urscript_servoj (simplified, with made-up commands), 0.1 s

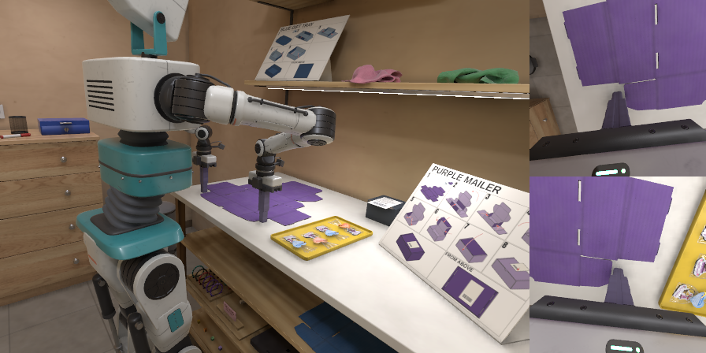R joints 79 34 -107 105 75 -71 79, 403 -138 12, 0 -1 -100, -9 -100 1, 0. L joints 79 51 -106 101 78 -68 48, 436 267 12, 0 1 -100, -8 -100 -1, 0. Torso joints 406. Base. Camera -373 -859 459, 71 66 -26, 69 -72 5
right: servoj([1.3868, 0.6014, -1.8713, 1.8304, 1.3062, -1.2352, 1.3854])
right: rq_move(255)
left: servoj([1.3818, 0.8986, -1.8426, 1.7578, 1.3550, -1.1923, 0.8358])
left: rq_move(255)
set_torso([0.406])
set_base([0.000, 0.000, 0.0000])

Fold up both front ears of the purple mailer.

right: servoj([1.3863, 0.5849, -1.8637, 1.8276, 1.3123, -1.2355, 1.3936])
left: servoj([1.3823, 0.8934, -1.8375, 1.7721, 1.3599, -1.1930, 0.8506])
set_torso([0.405])
set_base([0.000, 0.000, -0.0003])
